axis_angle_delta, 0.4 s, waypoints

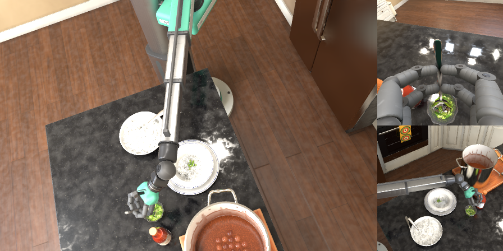R 342 -1044 196, -34 -72 -61, -89 45 -2, 4, tips 18 -11 130, 18 9 130, -18 8 131, -18 -9 131. Camera 840 -1079 1526, -32 31 -90, 88 46 -15

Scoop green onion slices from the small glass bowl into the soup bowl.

position: 0.0 0.0 0.9; rotation: 0.90 -0.44 -0.01 0.8; gripper: 0.0; thumb: 0.0 0.2 -0.1; index: 0.0 -0.3 -0.1; middle: 0.0 -0.4 -0.2; ring: 0.0 0.5 -0.2
